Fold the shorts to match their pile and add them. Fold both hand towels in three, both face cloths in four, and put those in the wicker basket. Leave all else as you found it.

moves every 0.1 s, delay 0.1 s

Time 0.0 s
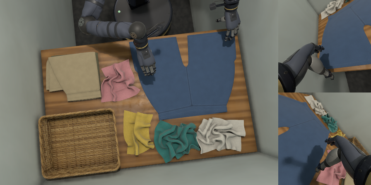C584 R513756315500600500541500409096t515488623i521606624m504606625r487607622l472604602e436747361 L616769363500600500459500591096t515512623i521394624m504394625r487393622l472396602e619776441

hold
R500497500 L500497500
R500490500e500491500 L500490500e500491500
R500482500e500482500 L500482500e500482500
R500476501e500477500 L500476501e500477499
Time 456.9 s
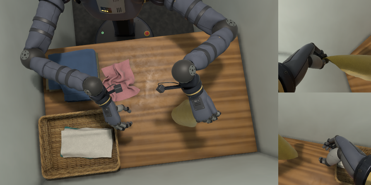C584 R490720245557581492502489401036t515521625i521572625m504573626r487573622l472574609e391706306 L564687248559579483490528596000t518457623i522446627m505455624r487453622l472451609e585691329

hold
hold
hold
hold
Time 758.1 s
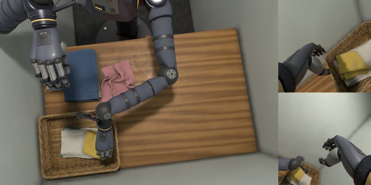C584 R449642276509579439511439422040t515519624i521574626m504574626r488575622l473576609e380671331 L461740214497596472509529595067t515494625i521412626m504412625r487412622l473412610e534717291

L537495523503502500500t500503500i500497500m500497500r500497500l499494498
L538496523503502500500t500502500e542496515
L539498522503502499500t500502500i500498500m500498500r500498500
L539500522503503499500
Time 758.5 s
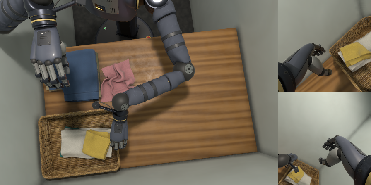C584 R449642276509579439511439422040t515519624i521574626m504574626r488575622l473576609e380671331 L477737224497597475512526596074t515497625i521409626m504409625r487408622l472407608e552717296

L539502521503503500500t500502500i500498500l500499500
L539504520503502500500r500499500
L539505520503502500500m500498500r500498500l500499499
L538507520503503499500t500501500
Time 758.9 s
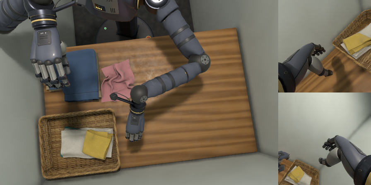C584 R449642276509579439511439422040t515519624i521574626m504574626r488575622l473576609e380671331 L494738233496597478516522596078t515500625i521407626m504407625r487407622l472406608e569717306

L537508518503503499500i500499500
L530508514503502500500l500497499
L521506510502501500500
L511504505
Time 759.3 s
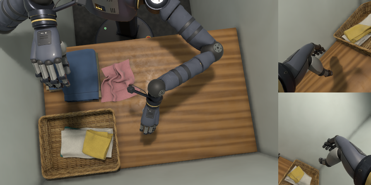C584 R449642276509579439511439422040t515519624i521574626m504574626r488575622l473576609e380671331 L509741241496598482520519596080t515501625i521406626m503406625r487405622l473408608e582716317

Ll500498499
hold
hold
B500500501
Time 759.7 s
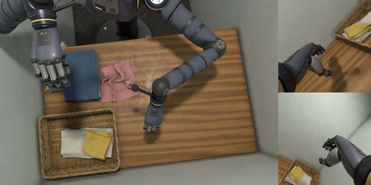C584 R449642276509579439511439422040t515519624i521574626m504574626r488575622l473576609e380671331 L512742242496598483520518596080t515501625i521406626m503406625r487405622l473406607e584716320

B500500509
B500500524
L502500501 B500500542
R504500500 B500500556
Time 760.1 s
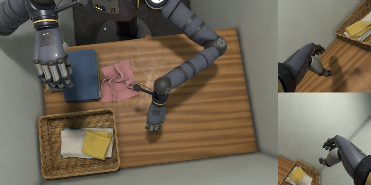C584 R452642275511579440514439422040t515519624i521574626m504574626r488575622l473576609e382671328 L516742244497598483517518597080t515501625i521406626m503406625r487405622l473407608e586716323

L503500501 B500500564
B500500567
B500500566
B500500559
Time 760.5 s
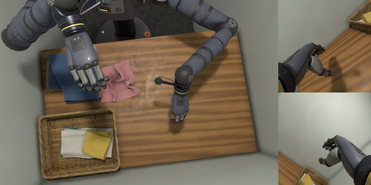C584 R477642274522579443528439426040t515519624i521574626m504574626r488575622l473576609e397671314 L545742255500598482499518598080t515501625i521406626m503406625r487405622l473407608e599715346

B500500547
B500500532
B500500516
R496500499 L497499499
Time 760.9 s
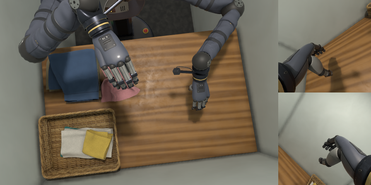C584 R495642277530579446538439431040t515519624i521574626m504574626r488575622l473576609e411671304 L566742268502598482485518597080t515501625i521406626m503406625r487405622l473407608e606715366

hold
hold
hold
L501500500
